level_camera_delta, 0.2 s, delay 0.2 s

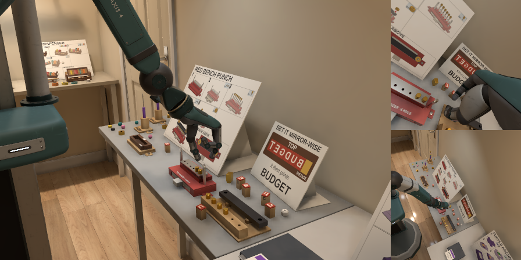R 14 355 848, 0 100 0, 96 0 28, 10, tips 15 29 125, 15 65 125, 6 43 74. Base. Camera 474, -1 32 95, 100 3 0

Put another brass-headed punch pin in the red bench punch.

R529508410500520500499t500500500i500500500m500500500 B500500500
